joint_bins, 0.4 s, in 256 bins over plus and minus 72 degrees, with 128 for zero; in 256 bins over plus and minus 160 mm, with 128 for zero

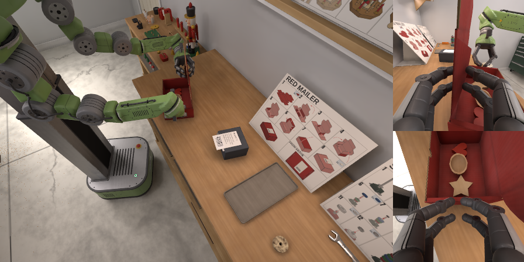R joints 4 -11 74 36 77 -126 46, 521 -91 75, -1 54 -84, 100 2 0, 9, tips 19 -13 141, 18 11 141, -18 14 143, -18 -14 143. L joints 20 10 47 25 121 -118 31, 596 121 141, 22 -97 -14, -98 -22 0, 13, tips 18 20 144, 18 -9 143, -18 -12 145, -18 15 144. Torso joints 712. Base. Camera 601 -757 870, 1 57 -82, 100 -8 -4

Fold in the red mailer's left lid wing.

128 128 129 128 129 127 128 126 127 118 129 128 133 129 128 129 128 128 127 128 129 129 128 127 129 126 129 115 128 139 130 128 113 130 128 116 129 128 145 130 128 128 128 128
